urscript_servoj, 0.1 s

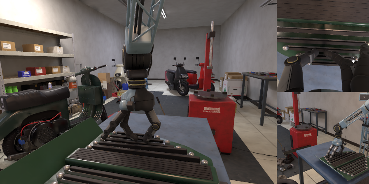R joints -38 98 -47 101 109 51 -64, 601 -38 879, -2 0 -100, 99 -13 -2, 15, tips 0 -26 173, 30 119 162, 0 13 172, -30 119 162. Torso joints 918. Camera 524 501 1142, 14 -97 -18, -99 -13 -2
servoj([-0.6689, 1.7114, -0.8250, 1.7568, 1.8972, 0.8939, -1.1215])
rq_move(229)
set_thumb([0.000, -0.026, 0.173])
set_index([0.030, 0.119, 0.162])
set_middle([0.000, 0.013, 0.172])
set_ring([-0.030, 0.119, 0.162])
set_torso([0.918])

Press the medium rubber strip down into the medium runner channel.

servoj([-0.6708, 1.7095, -0.8218, 1.7645, 1.9245, 0.8854, -1.1433])
rq_move(251)
set_thumb([0.000, -0.021, 0.173])
set_index([0.030, 0.120, 0.161])
set_middle([0.000, 0.014, 0.173])
set_ring([-0.030, 0.121, 0.161])
